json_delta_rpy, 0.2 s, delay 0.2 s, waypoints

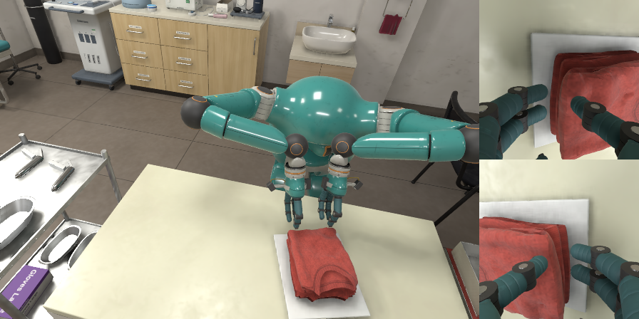R 475 -44 853, 36 18 -92, -88 -25 -40, 22, tips 0 -20 146, 12 19 147, -12 19 147. L 441 58 854, 40 3 -91, 88 27 40, 23, tips 0 20 146, 12 -19 147, -12 -20 146. Base. Camera 1050 -122 1545, -75 -14 -64, -22 97 5

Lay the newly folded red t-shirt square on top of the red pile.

{"right": {"position": {"x": -2.2, "y": -1.8, "z": 21.1}, "rotation": {"roll": -2.4, "pitch": 8.5, "yaw": 0.4}, "grip": 0.17, "thumb": {"thumb_x": 0.0, "thumb_y": 1.0, "thumb_z": 0.0}, "index": {"index_x": 0.0, "index_y": -1.4, "index_z": 0.0}, "middle": {"middle_x": 0.0, "middle_y": -0.3, "middle_z": 0.0}}, "left": {"position": {"x": -2.4, "y": 0.8, "z": 20.9}, "rotation": {"roll": -2.4, "pitch": 8.2, "yaw": -0.5}, "grip": 0.14, "thumb": {"thumb_x": 0.0, "thumb_y": -2.3, "thumb_z": 0.0}, "index": {"index_x": 0.0, "index_y": 2.1, "index_z": 0.0}, "middle": {"middle_x": 0.0, "middle_y": 3.0, "middle_z": 0.0}}, "base": {"forward": 0.0, "left": 0.5, "turn_left": 0.0}}
